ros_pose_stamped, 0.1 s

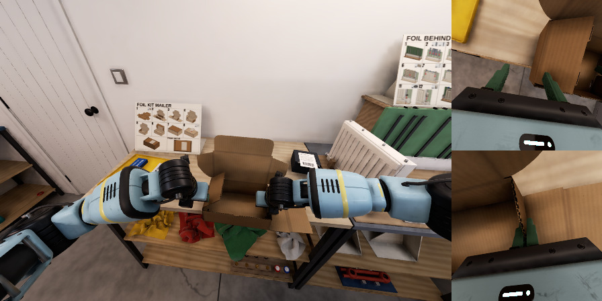R 547 -125 868, 42 1 -91, -2 -100 -2, 2. L 487 141 966, 45 0 -89, -1 -100 0, 69. Base. Head 5 35. Camera 161 8 1401, 82 7 -57, 9 -100 0
right_pose: {position: {x: 0.5471, y: -0.1245, z: 0.8682}, orientation: {x: -0.976, y: 0.010, z: -0.216, w: 0.006}}
right_gripper: {position: 0.0025}
left_pose: {position: {x: 0.4872, y: 0.1414, z: 0.9656}, orientation: {x: 0.973, y: -0.007, z: 0.229, w: 0.000}}
left_gripper: {position: 0.0693}
base: {forward: 0.0000, left: 0.0000, turn_left: 0.000}
head: {pan: 0.087, tilt: 0.611}

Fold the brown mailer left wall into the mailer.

right_pose: {position: {x: 0.5459, y: -0.1252, z: 0.8573}, orientation: {x: -0.977, y: 0.004, z: -0.212, w: 0.006}}
right_gripper: {position: 0.0000}
left_pose: {position: {x: 0.5147, y: 0.1148, z: 0.9476}, orientation: {x: 0.974, y: -0.006, z: 0.225, w: 0.005}}
left_gripper: {position: 0.0663}
base: {forward: 0.0001, left: -0.0001, turn_left: 0.000}
